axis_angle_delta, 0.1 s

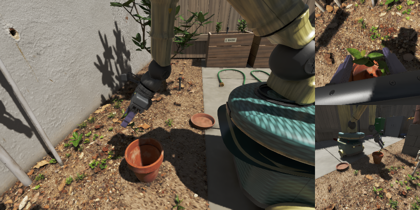R 555 59 272, 57 27 -78, 32 -94 -9, 64. Camera 314 455 586, 24 -83 -51, -97 -24 -6

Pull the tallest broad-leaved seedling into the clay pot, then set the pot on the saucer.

position: -3.8 2.7 -0.2; rotation: 0.22 -0.01 0.98 5.1; gripper: 6.2
